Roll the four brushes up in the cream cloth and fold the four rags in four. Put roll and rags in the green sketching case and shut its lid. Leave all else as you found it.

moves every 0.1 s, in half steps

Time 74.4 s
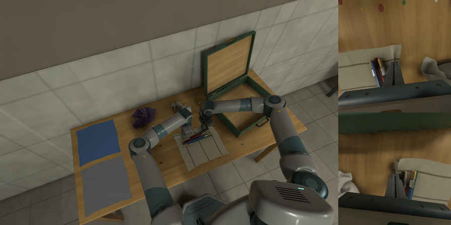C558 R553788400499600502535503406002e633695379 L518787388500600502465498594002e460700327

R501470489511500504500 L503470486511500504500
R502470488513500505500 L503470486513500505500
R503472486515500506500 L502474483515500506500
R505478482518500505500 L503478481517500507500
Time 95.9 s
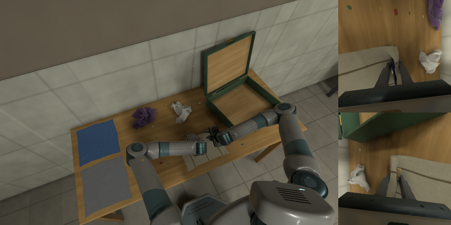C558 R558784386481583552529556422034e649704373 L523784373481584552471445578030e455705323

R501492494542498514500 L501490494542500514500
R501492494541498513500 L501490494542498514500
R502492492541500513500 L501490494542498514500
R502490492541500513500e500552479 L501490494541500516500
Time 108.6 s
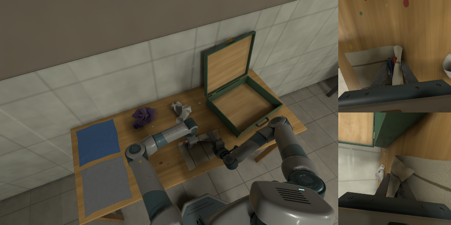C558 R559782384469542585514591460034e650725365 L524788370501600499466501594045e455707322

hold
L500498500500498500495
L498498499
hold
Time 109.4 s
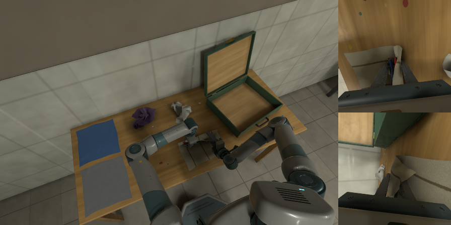C558 R559782384469542585514591460034e650725365 L524788370500600500466500594045e455707322

hold
L498498499500498500500
hold
R499498497496498498500
R499500497491498495500
R499500497482498492500
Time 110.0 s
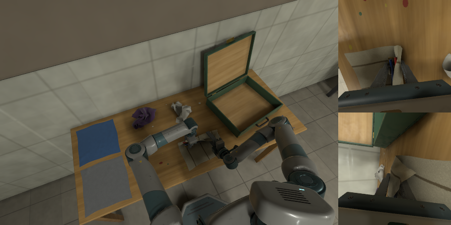C558 R559782384469544584515590459034e650724365 L524788370500600499466501594045e455707322

R498502499472500489500
R498502499464500487500e501448523
R499504497460498485500
R499504497459498484500
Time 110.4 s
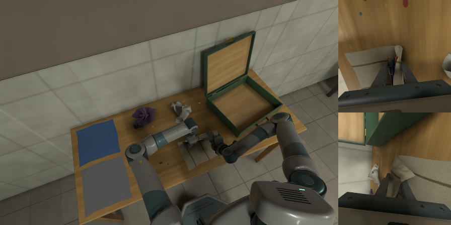C558 R559783385473560575521580443034e651717368 L524788370500600500466501594044e455707322

R500504496459498484500 L498498499
R500504496459500484500
R497504496459500484500e491442525
R498506495459498484500
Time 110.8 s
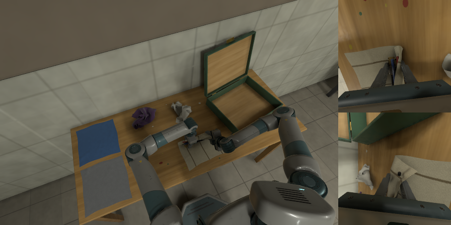C558 R559784385479578559527562427034e650709372 L524788370501600499466501594044e455707322

R498506495459498484500
R500506496459498484500
R500506496459498484500
R500506496460498485500
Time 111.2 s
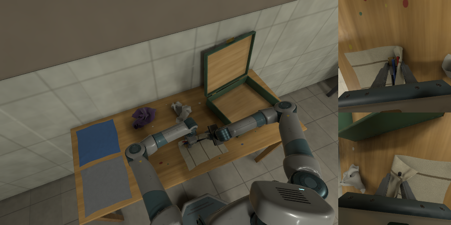C558 R559785385486591539532541415034e648701375 L524788370500600499465501594043e455707322

R500506496460500485500
R500506496460500485500
R500506496459500484500e465476515
R498508495460500485500
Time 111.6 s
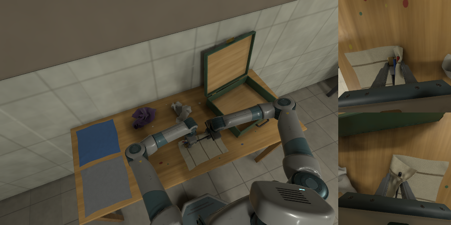C558 R559786385494598517534518408035e644696377 L524788370501600499465501594043e455707322

R499508493466500488500
R499508493475500491500
hold
hold
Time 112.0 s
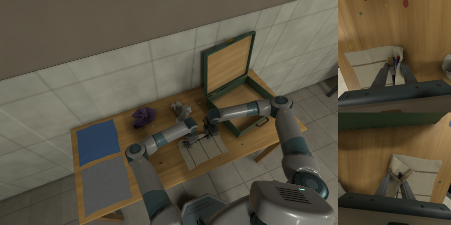C558 R559787385499600501534502406035e640695378 L524788370500600499465501594044e455707322

hold
hold
R501508494498498499510 L500500500502500501510
R501508494498498499503 L501500498502500501504
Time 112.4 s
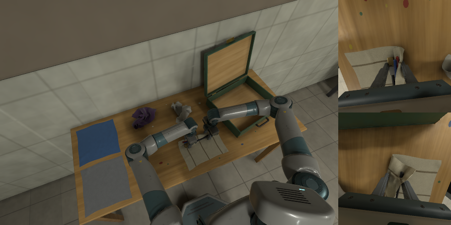C558 R559788384500600501535501406041e640695378 L524788370500600499465501594054e455707322

L501498498
hold
R502496496500500500506 L499496497500500500504
hold
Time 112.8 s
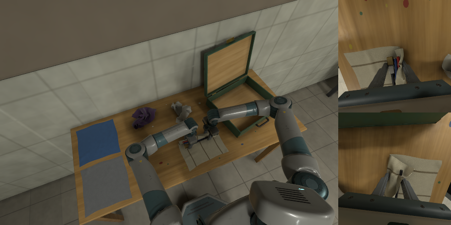C558 R559788384500600500535500406044e640695378 L524788370500600500465500594052e455707322

R500498496500500500503 L499498497
R500494496 L500494496
R500488496 L500486496496500498500
R500480496 L499478497495500497500
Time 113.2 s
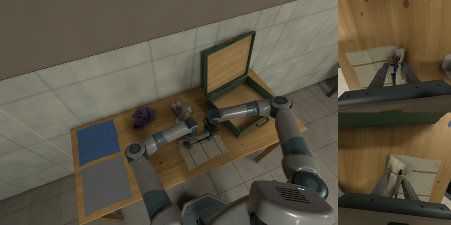C558 R559787384500600500535500406047e640695378 L524787370500600499465502594052e455707322

R500472496500500500503 L498472499491500495503
R500470496 L498470499489502496500
R500468496 L500468496489500496500
R500472496 L503474490490500497500
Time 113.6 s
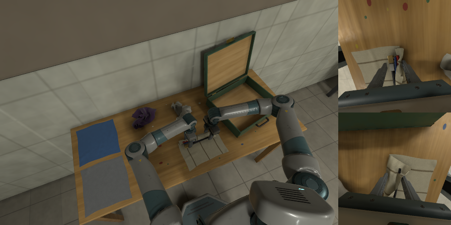C558 R559782383500600500535500406050e641693378 L524782370503600493465508593055e455705323

R500474496 L505484482492500498497
R500476496 L507492474492500498500
R501478494 L509496471493500496500
R501478494 L508498468493500496500
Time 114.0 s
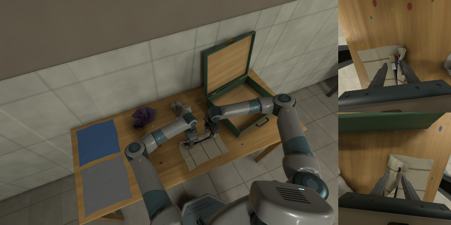C558 R559779383500600500535500406050e642691378 L525781367504599488465513593052e455704323

R501480494 L508498468493500496500
R500478496 L510498469492500498500
R500480496 L510498469494500499496
R500482491 L510500469495500497500
